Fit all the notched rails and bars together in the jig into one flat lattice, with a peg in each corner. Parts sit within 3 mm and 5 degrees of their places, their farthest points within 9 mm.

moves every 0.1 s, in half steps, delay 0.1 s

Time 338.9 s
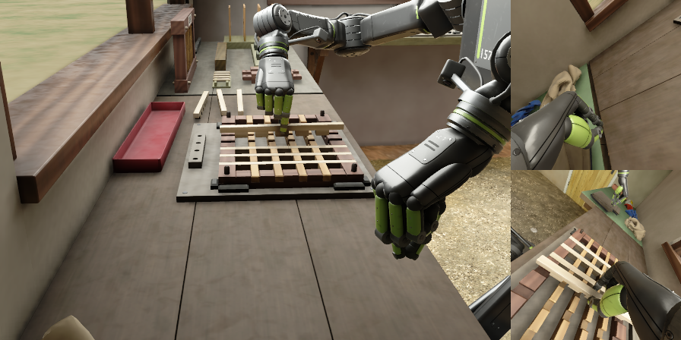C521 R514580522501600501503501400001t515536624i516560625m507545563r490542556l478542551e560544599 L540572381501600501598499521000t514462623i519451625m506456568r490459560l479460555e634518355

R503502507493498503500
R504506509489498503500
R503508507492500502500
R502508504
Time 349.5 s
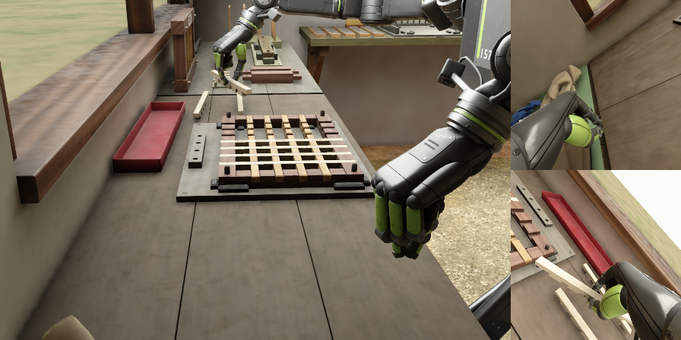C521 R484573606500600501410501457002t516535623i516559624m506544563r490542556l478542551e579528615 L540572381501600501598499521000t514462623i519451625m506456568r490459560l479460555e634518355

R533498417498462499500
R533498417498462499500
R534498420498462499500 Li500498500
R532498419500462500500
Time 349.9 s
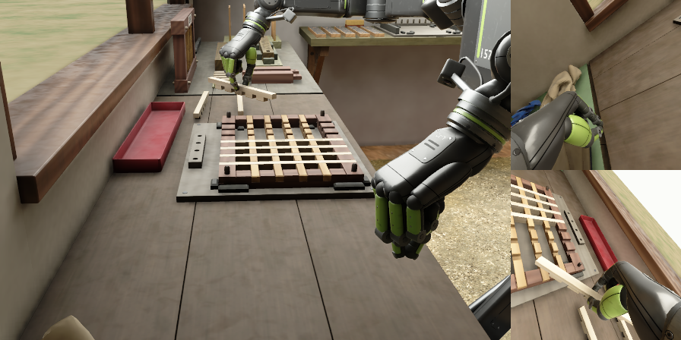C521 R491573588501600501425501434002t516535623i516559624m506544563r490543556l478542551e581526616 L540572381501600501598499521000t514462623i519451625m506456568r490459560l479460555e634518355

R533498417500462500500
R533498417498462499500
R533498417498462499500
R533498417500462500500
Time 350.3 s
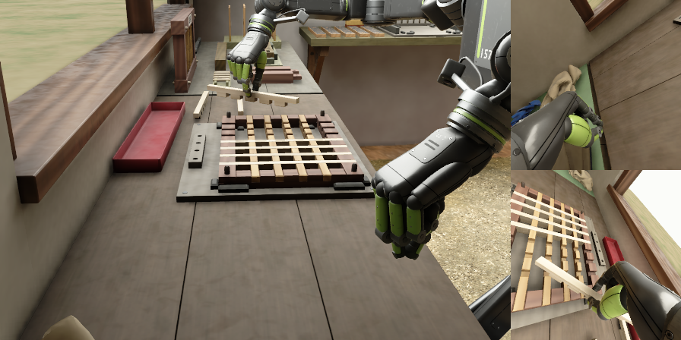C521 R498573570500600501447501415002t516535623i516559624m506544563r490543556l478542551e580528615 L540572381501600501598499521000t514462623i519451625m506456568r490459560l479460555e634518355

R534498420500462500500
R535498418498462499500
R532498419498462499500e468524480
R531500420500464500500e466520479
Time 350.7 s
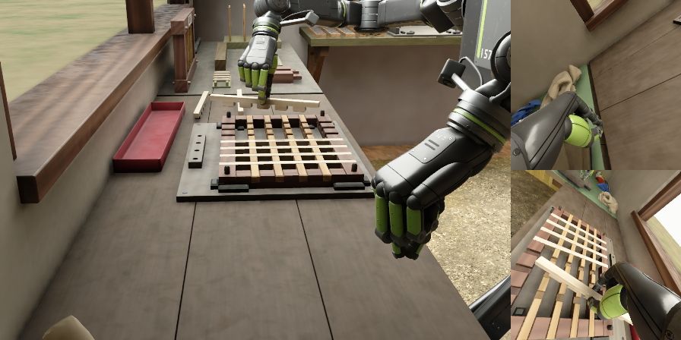C521 R506573553500600500473500404002t516535623i516559624m506544563r490543556l478542551e575533612 L540572381501600501598499521000t514462623i519451625m506456568r490459560l479460555e634518355

R531502425500466500500
R528512433498470499500
R523520444498474499500
R516524463500482500500
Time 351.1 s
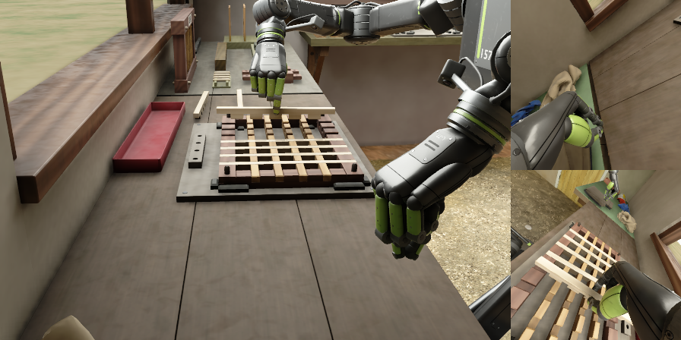C521 R512575537500600500497500400002t516535623i516559624m506544563r490543556l478542551e568538607 L540572381501600501598499521000t514462623i519451625m506456568r490459560l479460555e634518355

R509522482500492500500
R505514496
hold
hold
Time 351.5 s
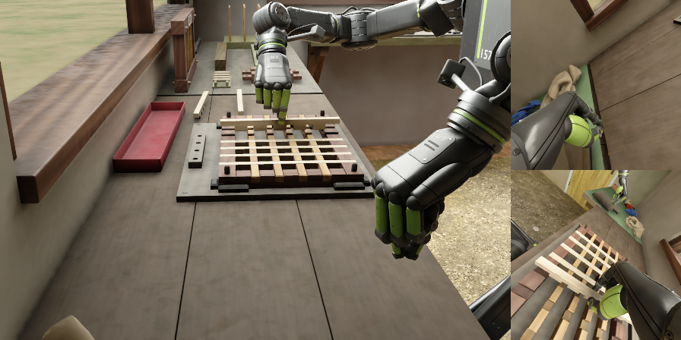C521 R513579533501600501503501400002t516535623i516559624m506544563r490543556l478542551e565541605 L540572381501600501598499521000t514462623i519451625m506456568r490459560l479460555e634518355

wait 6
R502500501
hold
hold
hold
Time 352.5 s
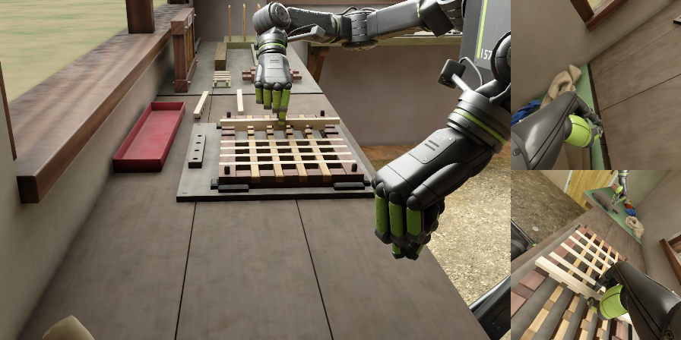C521 R513580534501600500503500400002t516535623i516559624m506544563r490543556l478542551e566541605 L540572381501600501598499521000t514462623i519451625m506456568r490459560l479460555e634518355

R503504502497498501500
R504510505494498501500
R504516505
R503518502
R503518499
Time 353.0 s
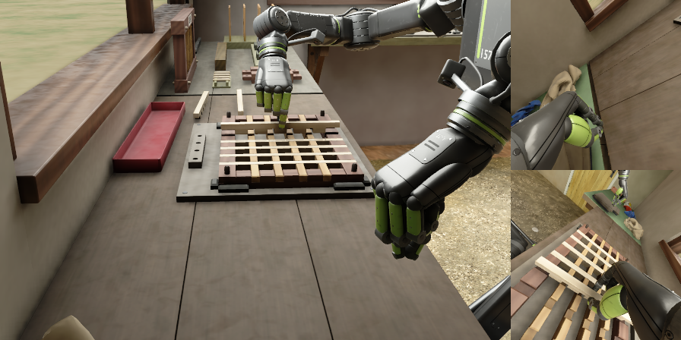C521 R514582534500600498504498400002t516535623i516559624m506544563r490543556l478542551e567542606 L540572381501600501598499521000t514462623i519451625m506456568r490459560l479460555e634518355

R502516501
R502510501
hold
hold
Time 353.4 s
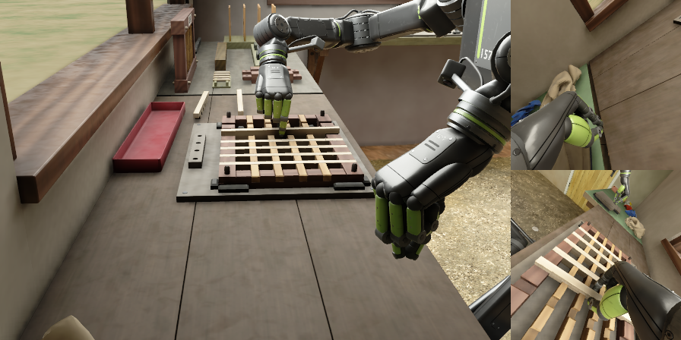C521 R514585534500600498504498400002t516535623i516559624m506544563r490543556l478542551e567543605 L540572381501600501598499521000t514462623i519451625m506456568r490459560l479460555e634518355

hold
hold
R503502499t501514495i502486495
R501502498t502515495i503485495
R501504498
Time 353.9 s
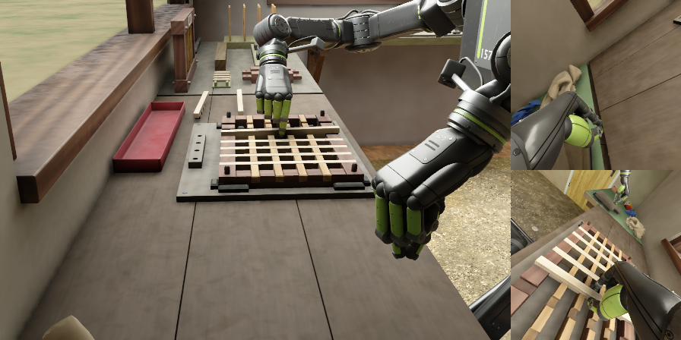C521 R514585534500600498504498400002t515535623i516559624m506544563r490543556l478542551e567543605 L540572381501600501598499521000t514462623i519451625m506456568r490459560l479460555e634518355

R503508499t502516495
R504512498
R504514498t501515495i502484494
hold
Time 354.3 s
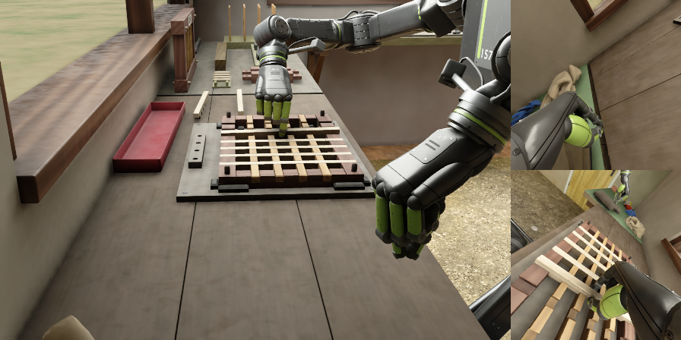C521 R513586534500600498503498400001t516536623i517559624m506544563r490543556l478542551e567543605 L540572381501600501598499521000t514462623i519451625m506456568r490459560l479460555e634518355

hold
R503508499
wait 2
Rt503523490i503477489
R502508501500500500500t504525489i504475488m500501500
R502514501
R502522501
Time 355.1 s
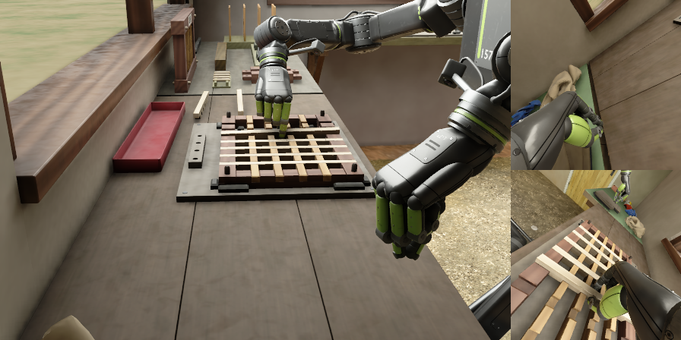C521 R513587534499600498503498400001t516536623i516559624m506545563r490543556l478542551e567543605 L540572381501600501598499521000t514462623i519451625m506456568r490459560l479460555e634518355

R502526501
R502524501
hold
R502516501
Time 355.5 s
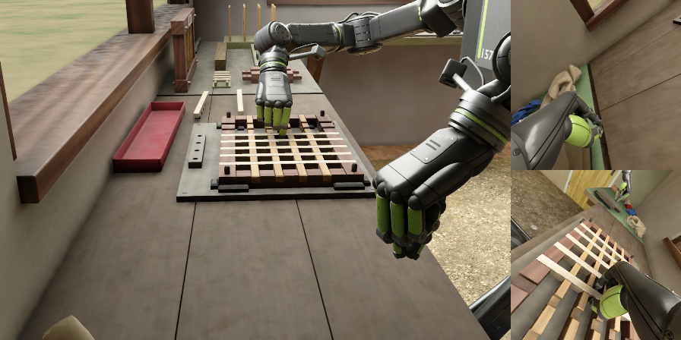C521 R514589534499600498503498400001t516536623i516558624m507545563r490543556l478542551e568544605 L540572381501600501598499521000t514462623i519451625m506456568r490459560l479460555e634518355

hold
Lt501497499
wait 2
R502506501500500500500t501513495i502487495
R502500501t499500500i500499500
R501498503t500498500i500502500
Rt500496500i500504500
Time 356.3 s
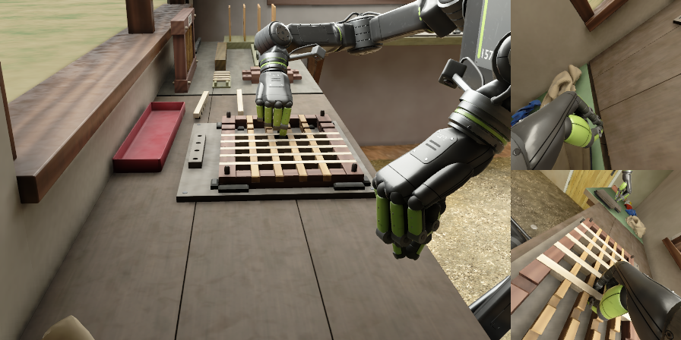C521 R514589534499600497503497400002t516535623i516559624m507545563r490543556l478542551e568544605 L540572381501600501598499521000t514461623i519451625m506456568r490459560l479460555e634518355

Rt500491500i500509500m500500502r500499502l500499501
R502496501t500490501i500511501m500498506r500497503l501497503
R503484499i499507501m500499504r500498506l500498505
R502468501m500500506r500499504l500499503
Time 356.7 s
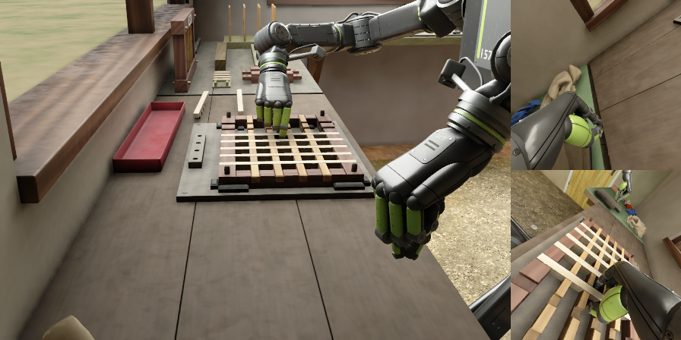C521 R513589534499600498503498400015t515527623i516568625m506545565r490541557l478540552e568544605 L540572381501600501598499521000t514461623i519451625m506456568r490459560l479460555e634518355

R499444509500504500500m500500506r500500503l500500502 Li500499499
R497428524500510500500m500500502r500500502l501500502
R490442546500522500500m500500502r500500502
R485466566500532500500m500500502r500500502
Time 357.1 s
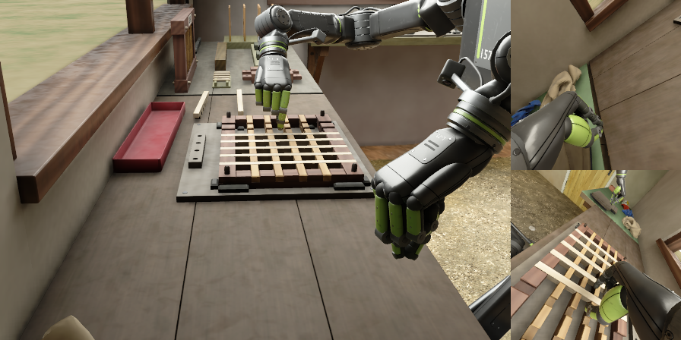C521 R513579536499600498500498400019t515523624i515571625m507544572r490540562l478539556e568540607 L540572381501600501598499521000t514461623i519451625m506456568r490459560l479460555e634518355

R482486578500538500500r500500502l500500502
R481494583500540500500r500500502
R481498583500540500500r500500502l500500502 Li500498500
R482498578500538500500
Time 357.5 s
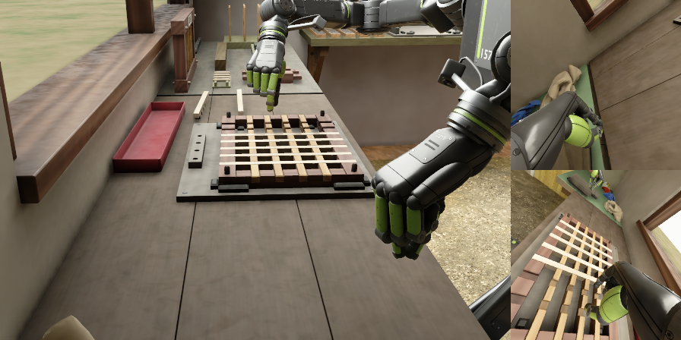C521 R509574552499600498473498404019t515523624i515571625m507544574r490540565l478539558e577532614 L540572381501600501598499521000t514462623i519451625m506456568r490459560l479460555e634518355

R480498577503538499500
R481498580503538499500
R481498580500538500500
R482500578500538500500
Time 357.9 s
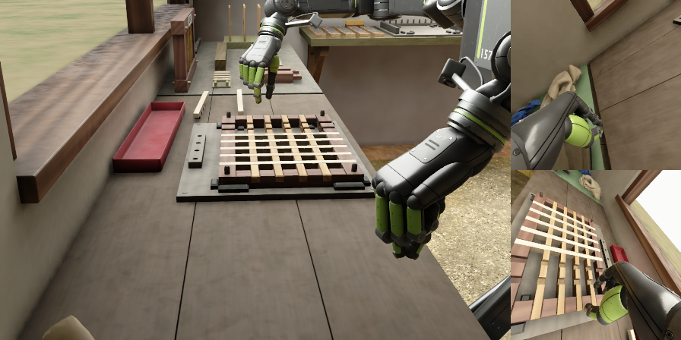C521 R504574569499600499447499415019t515523624i515571625m507544574r490540566l478539559e585524617 L540572381501600501598499521000t514462623i519451625m506456568r490459560l479460555e634518355

R482500578500540500500
R481498580501540498500
R479498579501538498500
R479498579500538500500
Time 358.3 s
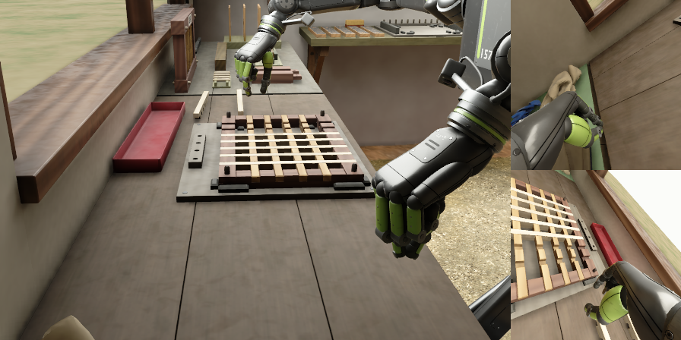C521 R499575586499600499425499434019t515523624i515571625m507544574r490540566l479539559e589518619 L540572381501600501598499521000t514462623i519451625m506456568r490459560l479460555e634518355

R482498578500538500500 Li500498500
R482498578503540499500
R482498578503540499500
R480498577500538500500 Lt501498499i500497500
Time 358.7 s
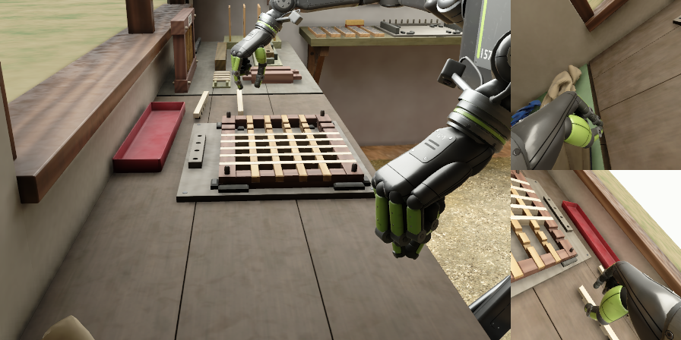C521 R495575603500600500409500458019t515523624i515571625m507544574r490540566l479539559e590516619 L540572381501600501598499521000t514462623i519451625m506456568r490459560l479460555e634518355

R481504575500536500500 Li500497500
R483510569500534500500 Li500497500
R486524557500528500500 Li500498500
R489534545500522500500
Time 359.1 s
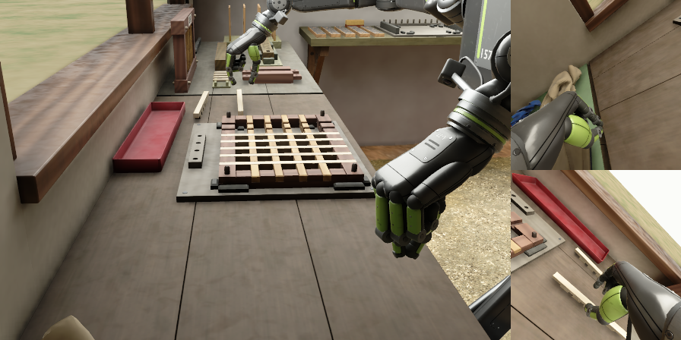C521 R490576619501600499401500484019t515523624i515571625m507544574r490540566l479539559e588519619 L540572381501600501598499521000t514462623i519451625m506456568r490459560l479460555e634518355

R494536525503514499500
R498528511503506499500
R501514503502502501500 Lt501497499
hold
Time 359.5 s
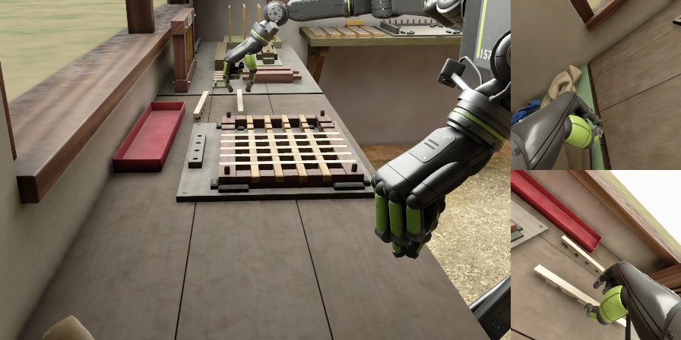C521 R488583626501600500400501496019t515523624i515571625m507544574r490540566l479539559e586524618 L540572381501600501598499521000t514462623i519451625m506456568r490459560l479460555e634518355

hold
hold
R501498498
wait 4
R502496497
hold
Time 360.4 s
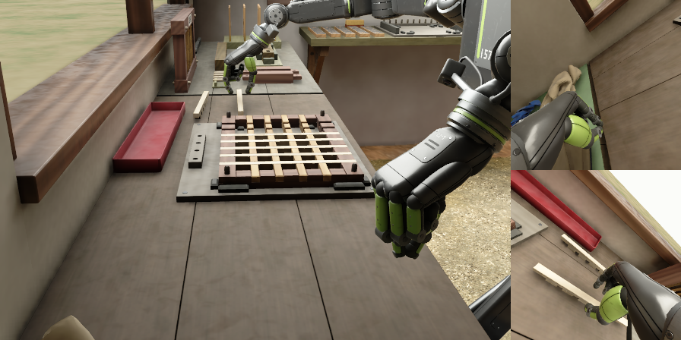C521 R488584626500600500400500496019t515523624i515571625m507544574r490540566l479539559e586523618 L540572381501600501598499521000t514462623i519451625m506456568r490459560l479460555e634518355

hold
hold
R501512498t500504500i500496500
R501526498498500499500
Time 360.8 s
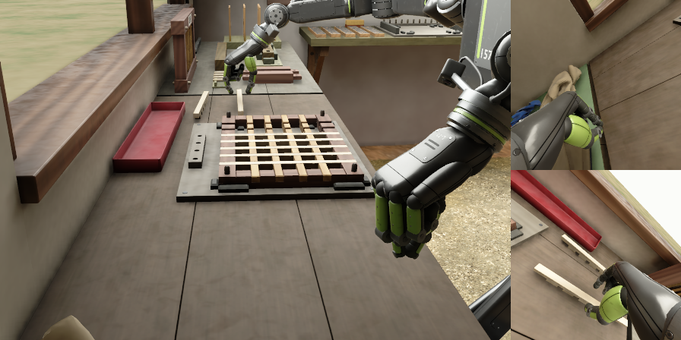C521 R489584626500600500400500496019t515523624i515571625m507544574r490540566l479539559e586523618 L540572381501600501598499521000t514462623i519451625m506456568r490459560l479460555e634518355

R502532497t500504500i500496500
R503526499i501497500
R503516499t501513496i502486496m500500498r500500498l500500498
R501508498t500504499i501495499m499500500r500501500l501500500
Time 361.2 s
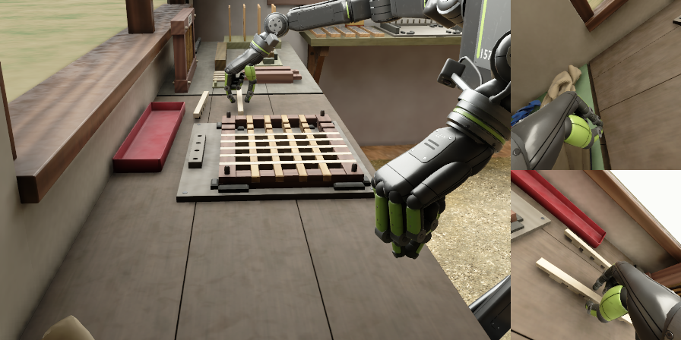C521 R489591626501600499400501496012t516528624i516566625m507544574r490540566l478539559e585526617 L540572381501600501598499521000t514462623i519451625m506456568r490459560l479460555e634518355

Rt500513496i501488496m500500498r500501498l501500498
Rt500511497i501489497m500500497r500500497l501500497
Rt501511497i501490497r500500497
Rt501509498m500500497r500500497
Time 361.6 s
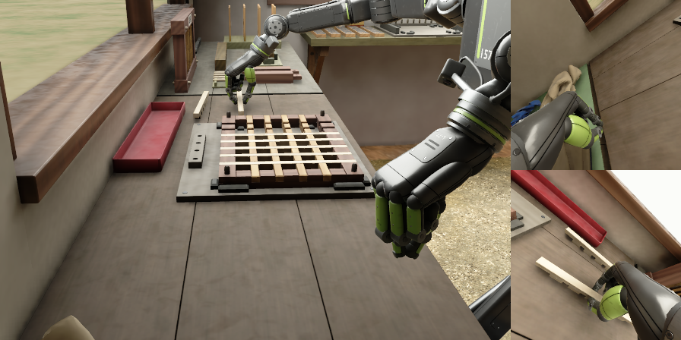C521 R489591625501600499400501496002t515534622i516559624m506544571r490540563l479539557e585526617 L540572381501600501598499521000t514462623i519451625m506456568r490459560l479460555e634518355

Rt501507498i501494498m500500497r500500497l500500498
Ri501493498m500500497l500501498
R502496501t501508498i501492498m500500497r500500497l500501498
R502484501m500500497l500501498
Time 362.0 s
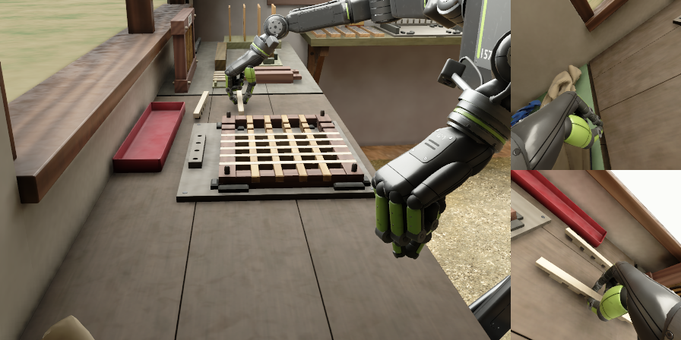C521 R489591625501600499400501496002t516534623i516559624m507544567r491540560l479540554e585526617 L540572381501600501598499521000t514462623i519451625m506456568r490459560l479460555e634518355

R501468498
R500442496t501510498i502491497m500500497r499501498l500501498
R504424490500496500500
R509426470500484500500
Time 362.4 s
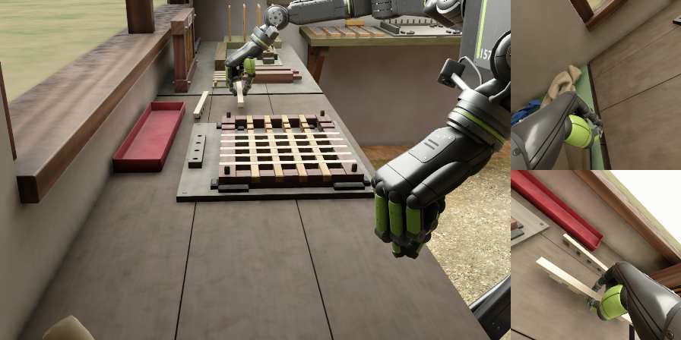C521 R489583625501600499400501496002t516534623i516559624m507544564r490541557l479541552e586524618 L540572381501600501598499521000t514462623i519451625m506456568r490459560l479460555e634518355

R515442450500472500500t501510497i501490497m500501499r500501499l500501499
R519468436500464500500
R520488430500462500500
R521498428500462500500
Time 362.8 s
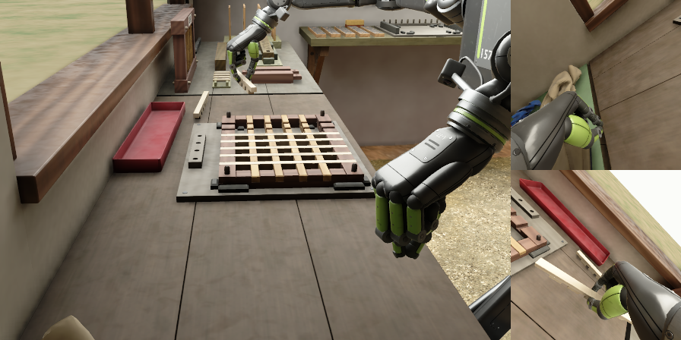C521 R492573614501600500403501475002t515535624i516559625m507545562r490542556l478542551e589518619 L540572381501600501598499521000t514462623i519451625m506456568r490459560l479460555e634518355

R521498428500460500500
R523498429500460500500
R521498428500460500500
R521498428498462499500
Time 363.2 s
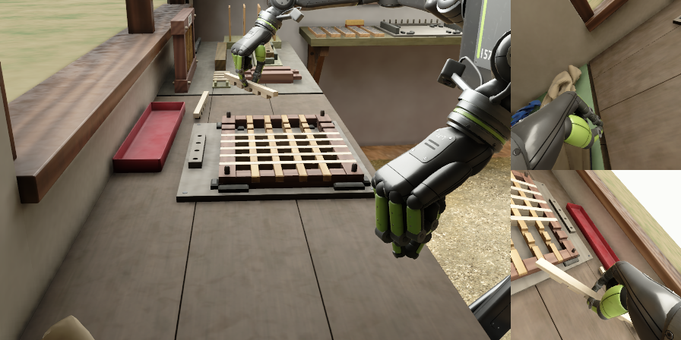C521 R497573599501600500415501448002t515535624i516559625m507545562r490542556l478542551e590516619 L540572381501600501598499521000t514462623i519451625m506456568r490459560l479460555e634518355

R521498428498462499500
R520496430500462500500
R520496430500462500500
R521498428498460499500
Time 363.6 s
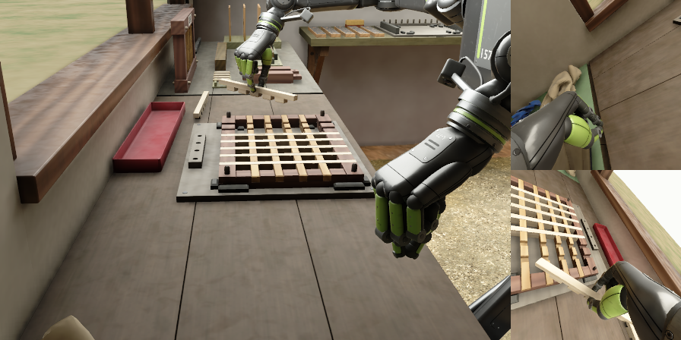C521 R501573584501600501433501426002t515535624i516559625m507545562r490542556l478542551e588519619 L540572381501600501598499521000t514462623i519451625m506456568r490459560l479460555e634518355

R521498428498460499500
R521498428500462500500e475526491
R521498428500462500500e470526488
R521498428500460500500
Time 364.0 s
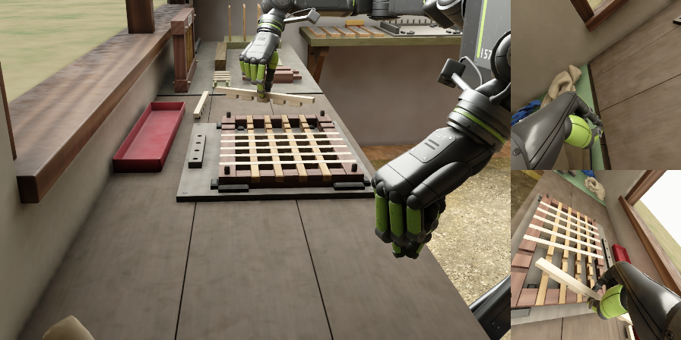C521 R506573569501600501457501410002t515535624i516559625m507545562r490542556l478542551e584525617 L540572381501600501598499521000t514462623i519451625m506456568r490459560l479460555e634518355

R520500430498460499500
R519500432498462499500
R519502436500466500500
R520508442500468500500
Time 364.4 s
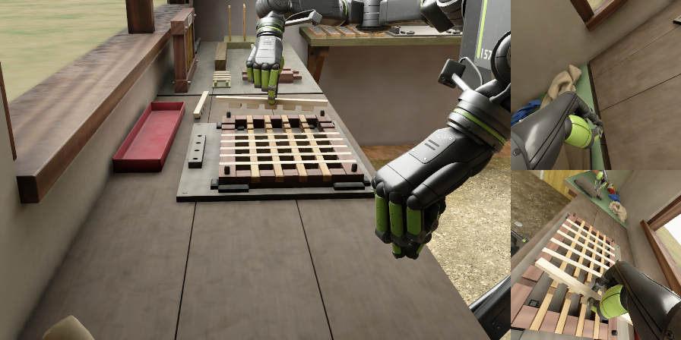C521 R510573554501600500485500401002t515535624i516559625m507545562r490542556l478542551e576532613 L540572381501600501598499521000t514462623i519451625m506456568r490459560l479460555e634518355

R516518451500472500500
R510524469498482499500
R506524483498490499500
R504514493
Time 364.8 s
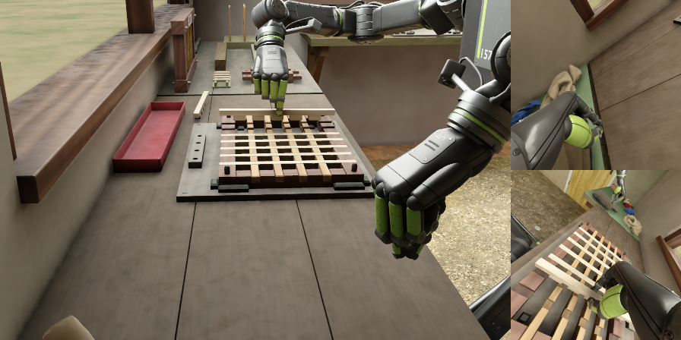C521 R513578545501600500503500400002t515535624i516559625m507545562r490542556l478542551e570538609 L540572381501600501598499521000t514462623i519451625m506456568r490459560l479460555e634518355

R503504499
hold
R502498501
hold
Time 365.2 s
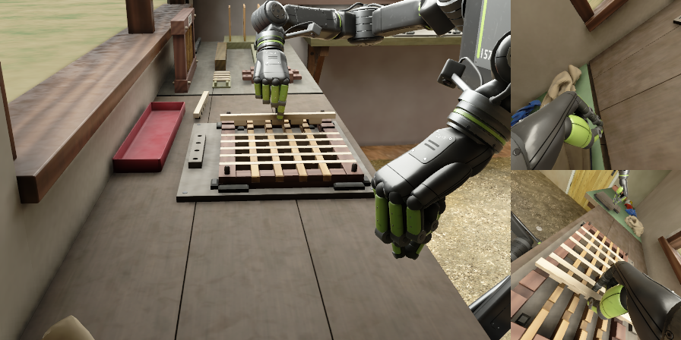C521 R513579544501600500504500400002t515535624i516559625m507545562r490542556l478542551e570539608 L540572381501600501598499521000t514462623i519451625m506456568r490459560l479460555e634518355

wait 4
R501498503
hold
hold
hold
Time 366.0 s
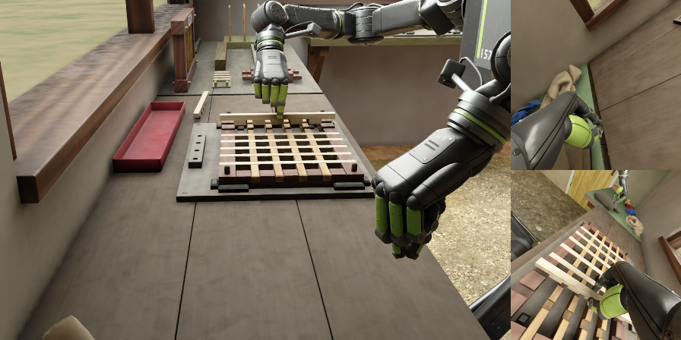C521 R513579545501600500503500400002t515535624i516559625m507545562r490542556l478542551e570539608 L540572381501600501598499521000t514462623i519451625m506456568r490459560l479460555e634518355

R506502501499502502500
R509506501
R506506501
R503508499
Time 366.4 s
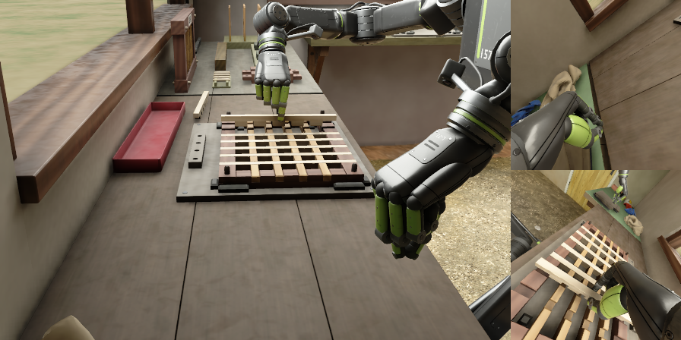C521 R514580545501600500502500400002t515535624i516559625m507545562r490542556l478542551e571539609 L540572381501600501598499521000t514462623i519451625m506456568r490459560l479460555e634518355

R500512500
R500516500
R502518501
R502516501 Lt501497500
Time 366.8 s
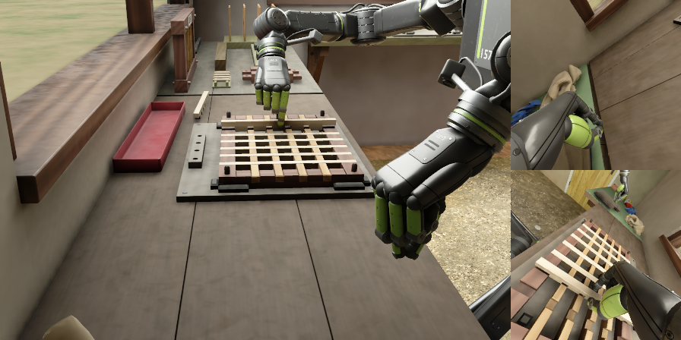C521 R513583545501600500502499400002t515535624i516559625m507545562r490542556l478542551e571539609 L540572381501600501598499521000t514462623i519451625m506456568r490459560l479460555e634518355

R502508501 Li499499500
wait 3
R502500501 Li500498500
Li500498500
Rt502510497i502489496r500501500 Lt501497499i500498500
Li500498500
Rt502512496i502486495 Li500498500
R501500498t502516494i502483493 Li500498500
R502502497t503517494i503482493 Li500498500
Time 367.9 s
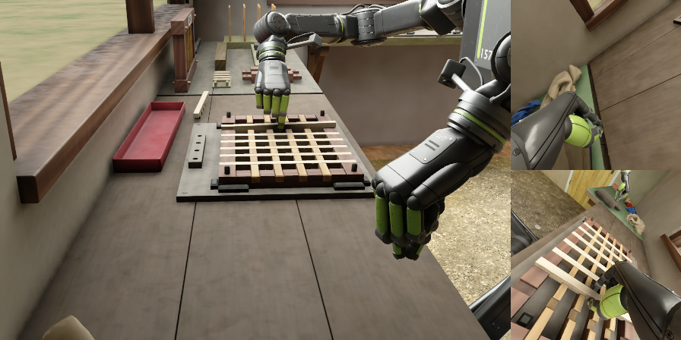C521 R513585545501600500502500400002t515535624i516559625m507545562r490543556l478542551e572540609 L540572381501600501598499521000t514462623i518451625m506456568r490459560l479460555e634518355

R502504497 Li500498500
R501508498 Li500498500
R503510499 Li500498500
R503514502 Li500498500
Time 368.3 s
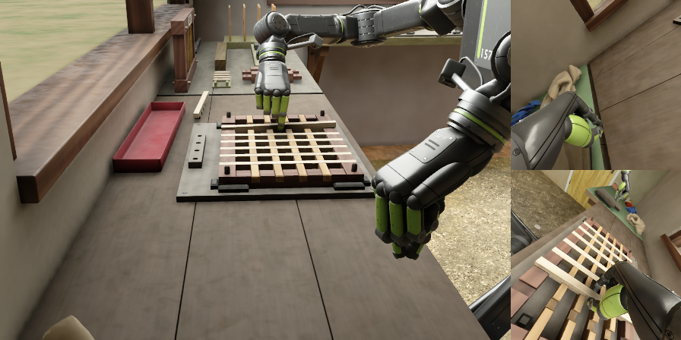C521 R513586544500600500502500400002t516535624i516558624m507545562r490543556l478542551e572540609 L540572381501600501598499521000t514462623i518451625m506456568r490459560l479460555e634518355

Li500498500
Li500498500
Li500498500
Li500498500
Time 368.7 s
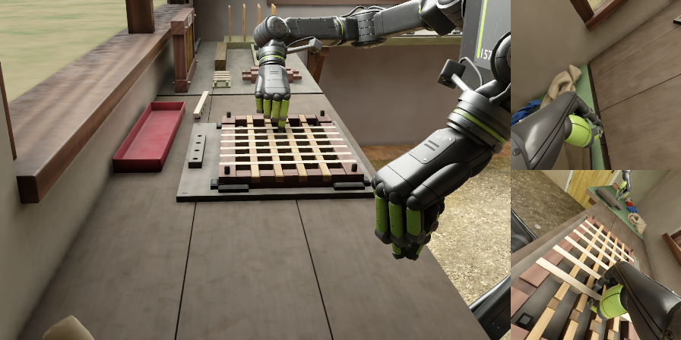C521 R514588545501600500502500400002t516535624i516558625m507545562r490543556l478542551e572541609 L540572381501600501598499521000t514462623i519451625m506456568r490459560l479460555e634518355

Li500498500
Li500498500
Li500498500
hold
R502498501t502521492i503480492
R502502501t503527488i504475488
R500506500t503528488i505474487
R500510500i506473487
R503514499t504528488
R502514501
R502514501 Lt501498499
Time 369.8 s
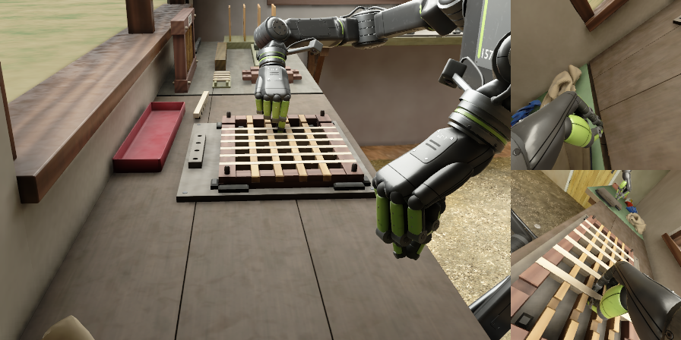C521 R514588544500600499502499400001t516535624i516557624m507545562r490543556l478542551e572541609 L540572381501600501598499521000t514462623i519451625m506456568r490459560l479460555e634518355

Li500497500
Li500497500
Li500497500
Li500498500
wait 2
R502506501500500500500t502515495i503486495
R502500501t500501500i500499500 Lt501497499
R502498501t500498500i500502500
Rt500496500i499504500
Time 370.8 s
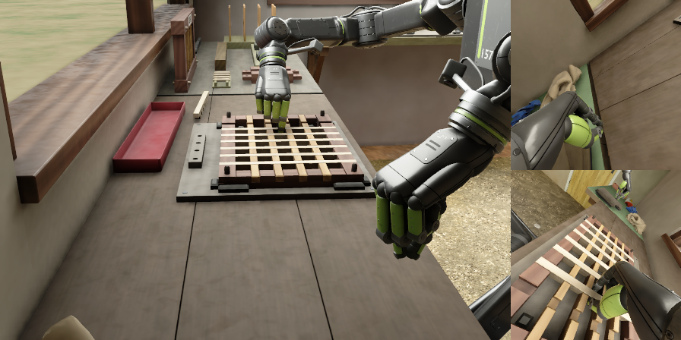C521 R513588544500600499502499400002t516534624i516558625m507545562r490543556l478542551e572541609 L540572381501600501598499521000t514462623i519451625m506456568r490459560l479460555e634518355

Rt500490500i499510500m500500502r500499502l500499501
R500496500t500490500i499512500m500497504r500499504l501497503
R500486500t500493500i500507500m500500505l500499504
R500472500i500502500m500500506r500499506l500499503
